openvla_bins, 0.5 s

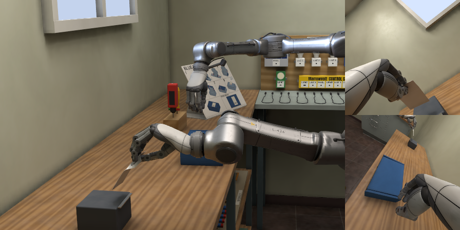R 115 -31 2048, 12 93 35, -49 36 -79, 19, tips 16 33 134, 25 68 136, 7 69 135, -11 69 132. L -85 105 1285, -75 59 30, 63 78 4, 0, tips 18 -44 133, 25 -56 135, 6 -58 134, -11 -52 130. Base. Camera 566, -3 -98 -21

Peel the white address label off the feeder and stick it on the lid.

119 151 102 128 128 128 48 128 128 128 128 128 128 128 128 128 128 128 128 157 111 210 127 127 127 0 127 128 128 128 128 128 128 128 128 128 128 128 128 128 128
